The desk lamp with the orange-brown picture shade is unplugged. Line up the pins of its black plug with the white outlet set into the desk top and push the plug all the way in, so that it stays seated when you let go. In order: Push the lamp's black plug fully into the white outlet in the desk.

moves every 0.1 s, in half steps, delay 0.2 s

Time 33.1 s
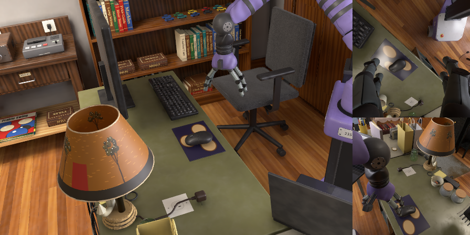C533 R533654539500600500589500454126t518426647i518574647m482574647r482426647e606554551

hold
R497502484498504502500t500506500i500494500m500494500r500506500
R491506462496508504500t500512500i500489500m500489500r500511500
R486512435496514506500t500511500i500489500m500489500r500511500
R483516417494518508500t500509499i500490499m500490499r500510499
R481516407492520510500t500506500i500489500m500489500r500511500
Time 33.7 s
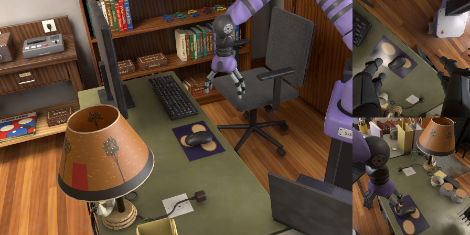C533 R531656531497600498586501449110t518437647i518563647m482563647r482437647e604553549

R481516405492520510500t500505500i500489500m500489500r500511500
R481518405492520510500t500505500i500488500m500488500r500512500
R481518405492520510500t500507500i500489500m500489500r500511500e469498463
R481516405492520510500t500508500i500489500m500489500r500511500
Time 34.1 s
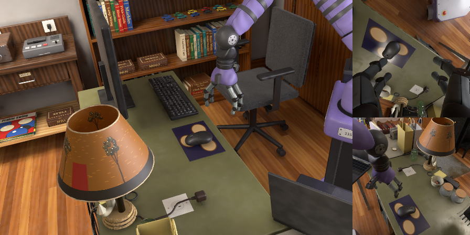C533 R526660510489599493577504436090t518444647i518550647m482550647r482450647e597551540

R481516405490520510500t500508500i500488500m500488500r500512500
R481516405492520510500t500509500i500488500m500488500r500512500
R481518407492520510500t500509500i500495500m500495500r500505500
R479518405492520512500t500509500i500495500m500495500r500505500
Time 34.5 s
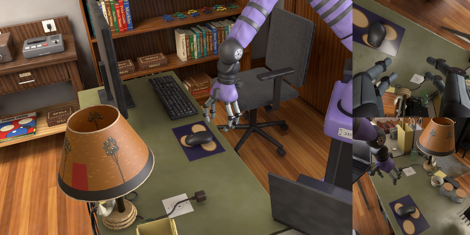C533 R522664489481598489566504425065t518455647i518536647m482536647r482464647e590551529

R479520407492520510500t500511500
R479522407492520510500t500505499i500490498m500490498r500510498
R477528411492522510500t500517495i500472491m500472491r500528491
R473538415492522510500t500501500i500499500m500499500r500501500
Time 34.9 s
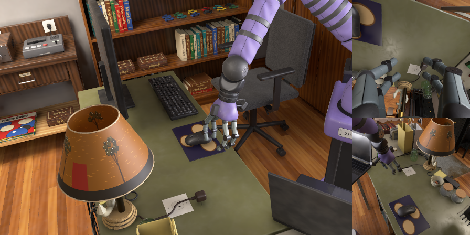C533 R517668468472595487553504415048t518466647i518530646m482530646r482470646e582550512

R469548421492520510500t500499501i500509502m500509502r500491502
R468552435492518510500
R472554453494518510500
R475550471494516508500
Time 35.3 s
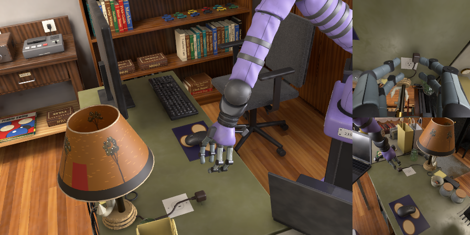C533 R510678451463592486539501408043t518469646i518529646m482529646r482471646e576555489

R479542483496512506500
R486526494498506504500
R494510498
hold
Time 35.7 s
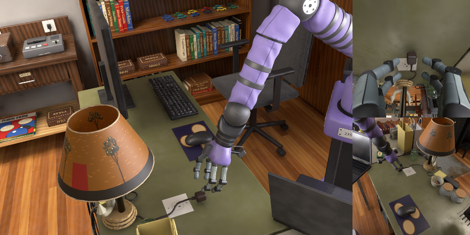C533 R505688447458590486531500405046t518469646i518531646m482531646r482469646e574562472

hold
R500500500
R488506496
R474514493500502500500
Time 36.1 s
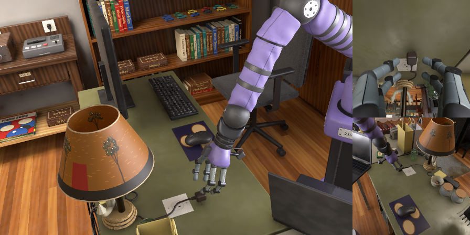C533 R505688447458590486531500405046t518469646i518531646m482531646r482469646e574562472

R472524493
R478530493500500502500
R484528495
R490520496
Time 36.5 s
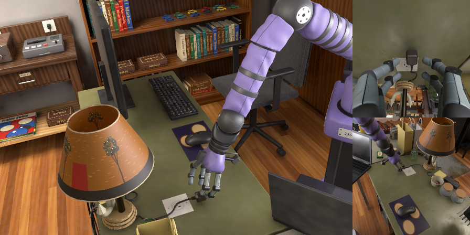C533 R499693445458590487530500405046t518469646i518531646m482531646r482469646e570568471

hold
hold
hold
R500500500
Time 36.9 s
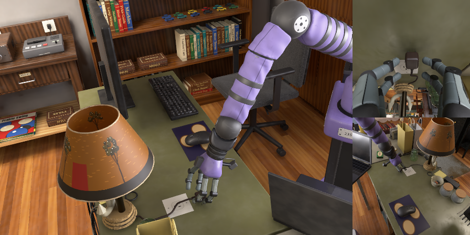C533 R498695445457589487530500405046t518469646i518531646m482531646r482469646e569570470

Rt500502500i500498500m500498500r500502500
Rt500508500i500492500m500492500r500508500
Rt500511500i500488500m500488500r500512500
Rt500511500i500488500m500488500r500512500
Rt500502500i500498500m500498500r500502500
Rt500511496i500484494m500485494r500515494
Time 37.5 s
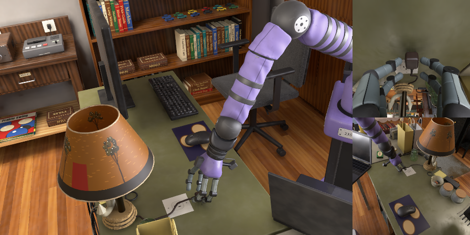C533 R498695445457589487530500405028t518478646i518523646m482522646r482478646e569570470

Rt500525488i500464481m500466482r500534482
Rt500536478i500451465m500454467r500546467
R500498500i500452466m500467475r500533475
R500490500t500537478i500451465m500467475r500533475
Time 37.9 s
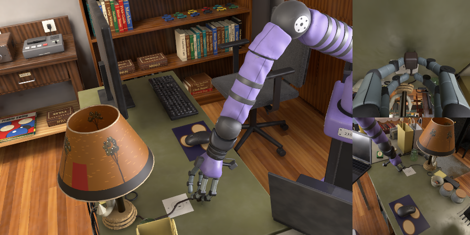C533 R498695445457589487530500405021t518482645i518519645m482505640r482495640e569570470

R498482500m500467476r500533476
R486484502t500536479i500450465
R472488499
R454492498
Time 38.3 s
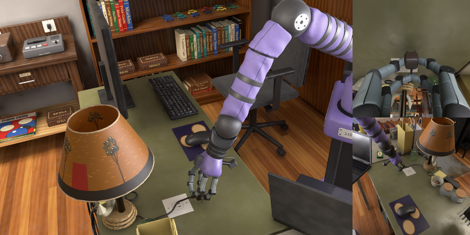C533 R498693445457589487530500405021t518482645i518519645m482505640r482495640e568569473

R442496498500500498500
R438500500e464550557
R440504500e469552541
R456508498
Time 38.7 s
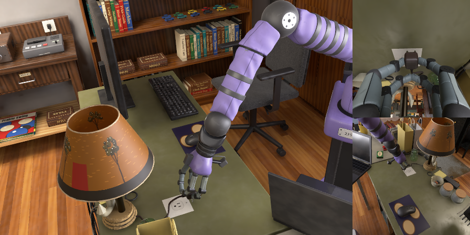C533 R485692445458590487530500405021t518482645i518519645m482505640r482495640e561577485

R474512499
R488508498
hold
hold
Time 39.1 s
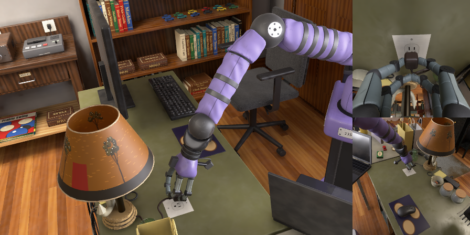C533 R479694444458590487530500405021t518482645i518519645m482505640r482495640e558584488

hold
R500504500498500502500
R502506498496502504500
R502508498498502504500
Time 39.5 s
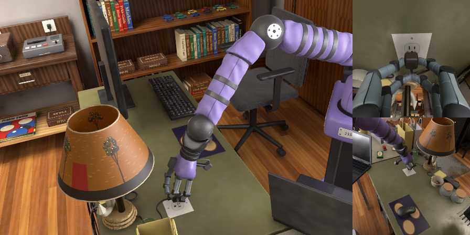C533 R479695444457589486530499405021t518482645i518519645m482505640r482495640e558584488

R500510498
R498514500
R498516502
R500518500
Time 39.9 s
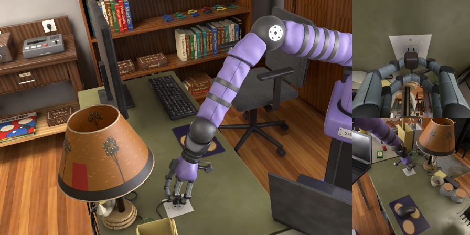C533 R479697444456589486530499405021t518482645i518519645m482505640r482495640e558585486

R500524500
R500532500
R498530500
R498534500
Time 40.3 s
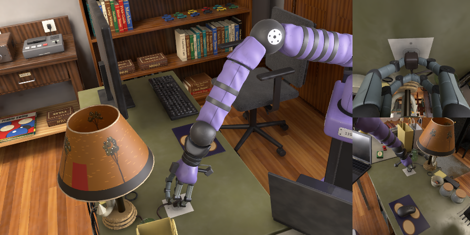C533 R479699444456589485530499405020t518483645i518519645m482505640r482495640e557587485

R498538500
R500536500
hold
R500518500
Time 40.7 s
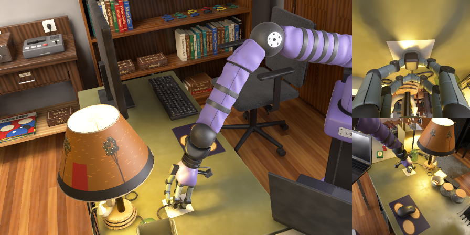C533 R479701444456589485530499405020t518483644i518519645m482505640r482495640e557588484

R500508500
R500500500
R500494502
R500492502
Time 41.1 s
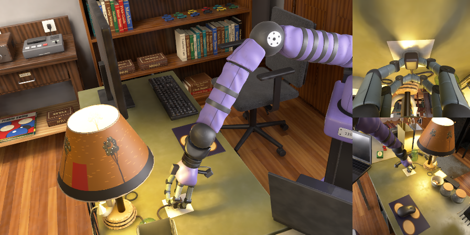C533 R479701444457589486530499404020t518482645i518519645m482505640r482495640e557587484

hold
hold
R500496500t500520491i500470486m500481489r500519489
R500498500t499500500i500499500m500499500r500501500
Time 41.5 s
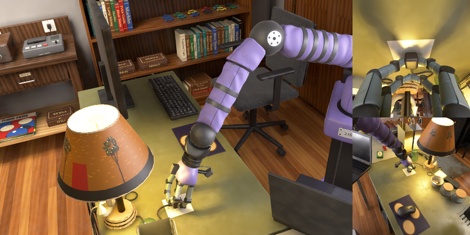C533 R479700444456589486530499405021t518483645i518519646m482505640r482495640e557587484

Rt500499500i500501500m500501500r500499500
Rt500499500i500501500
R500498500t500499499i500501499m500501499r500499499
R500494502t500498500i500501500m500502500r500498500
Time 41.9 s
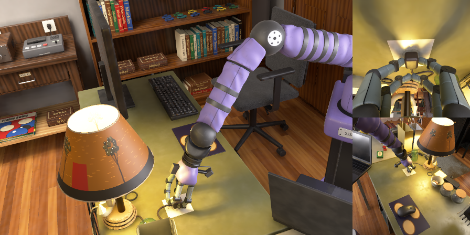C533 R479700444456589486530499405026t518480646i518522646m482507641r482493641e557587484

R504484502t500490500i500508500m500515503r500485503
R510472504t500484501i500516500m500523504r500477504
R522446507t500485501i500515500m500525504r500475504
R532426509t500492501i500509500m500517503r500483503
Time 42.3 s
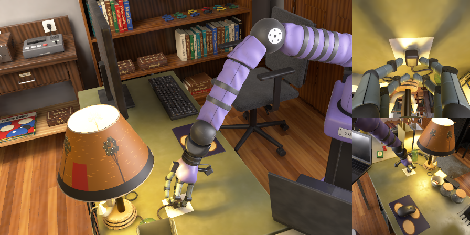C533 R480695445456589486530499404049t518467646i518533646m482523644r482477644e559584485

R538416511i500503500m500510501r500490501
R540420513
R534432511
R526448509m500501500r500499500
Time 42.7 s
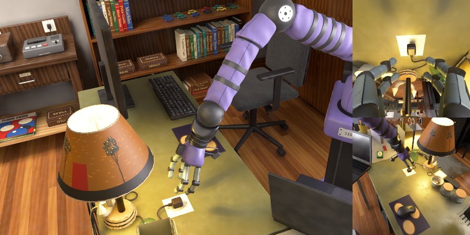C533 R488677447456588486530499404059t518462647i518538646m482537646r482463646e567567489

R514472504
hold
R500500500
hold
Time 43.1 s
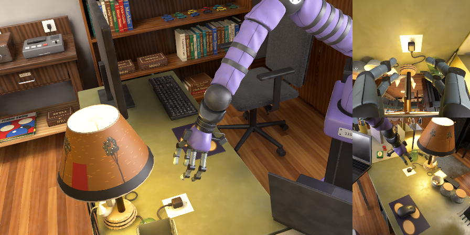C533 R491672448456589486530499404059t518462647i518538646m482537646r482463646e571561491

hold
hold
hold
hold
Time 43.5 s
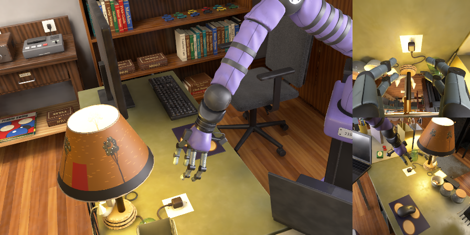C533 R491672448456589486530499404059t518462647i518538646m482537646r482463646e570561491

hold
hold
hold
hold
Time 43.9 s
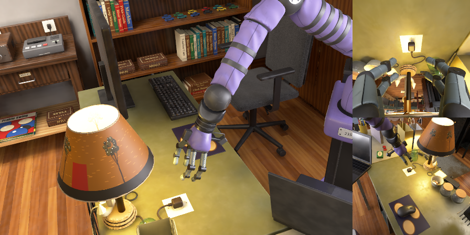C533 R491672448456589486530499404059t518462647i518538646m482537646r482463646e570561491

hold
hold
hold
hold
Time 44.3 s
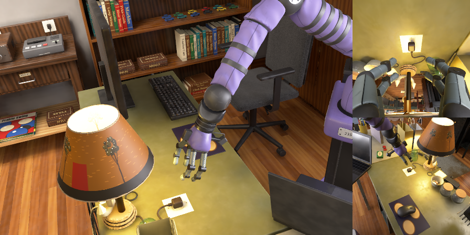C533 R491672448456589486530499404059t518462647i518538646m482537646r482463646e570561491

done
